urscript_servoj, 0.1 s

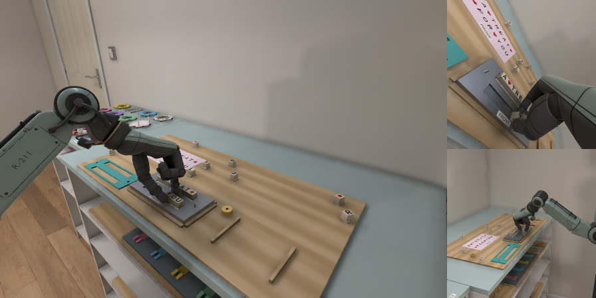R joints -62 -2 125 -27 -86 -5, 380 342 904, 35 -25 -90, 62 78 2, 4, tips 20 38 148, 21 70 151, 8 53 83, -13 50 75. Torso joints 656. Base. Camera 558 -117 1220, -9 91 -40, 100 10 -1
servoj([-1.0785, -0.0301, 2.1802, -0.4643, -1.5009, -0.0936])
rq_move(246)
set_thumb([0.020, 0.038, 0.148])
set_index([0.021, 0.070, 0.151])
set_middle([0.008, 0.053, 0.083])
set_ring([-0.013, 0.050, 0.075])
set_torso([0.656])
set_base([0.000, 0.000, 0.0000])

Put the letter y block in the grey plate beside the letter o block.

rq_move(243)
set_thumb([0.020, 0.037, 0.148])
set_index([0.021, 0.071, 0.151])
set_middle([0.008, 0.053, 0.084])
set_ring([-0.013, 0.050, 0.074])
set_base([0.000, 0.000, 0.0001])
